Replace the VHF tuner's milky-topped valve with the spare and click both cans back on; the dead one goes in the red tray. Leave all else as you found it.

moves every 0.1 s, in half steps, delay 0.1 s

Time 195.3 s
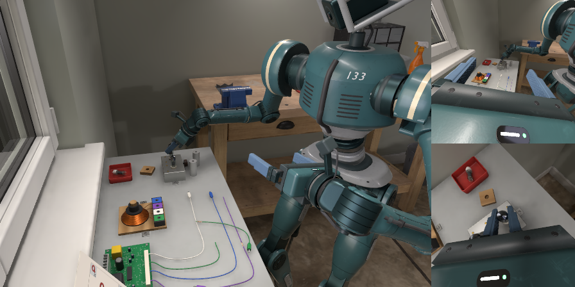C529 R449674551436575514521500598019e553637572 L531594402454508588587522544110e619623376

R500516500
R500510500
R500506500
hold
hold
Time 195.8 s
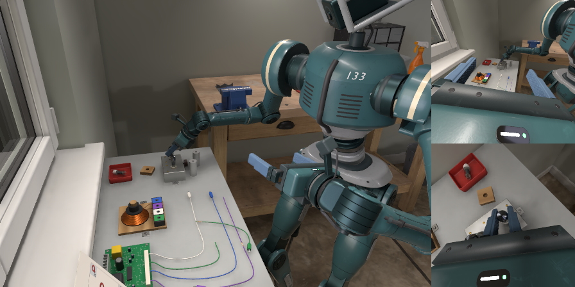C529 R449677551436575514521500598019e554637572 L531594402454508588587522544110e619623376

R500508500
R500516500
R500522500
R502530499
hold
R500530500
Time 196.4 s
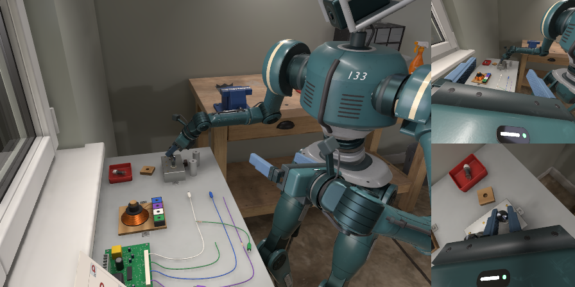C529 R449677551434574515521499598019e554638571 L531594401454508588587523544110e619623376

R500530500
hold
R500528500
R500514500
R500500500e497500499
R500496500
hold
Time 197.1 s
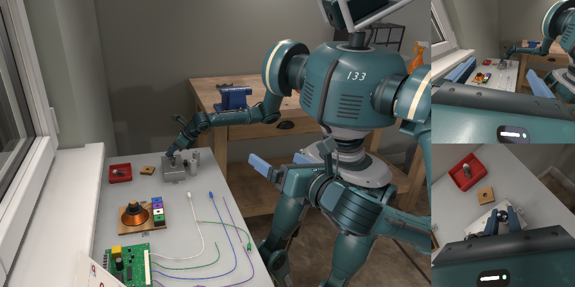C529 R449677551436575514521500598019e554638571 L530594402454508588587522544110e619623376

hold
hold
R500500500
hold
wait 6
R500500500500500500515
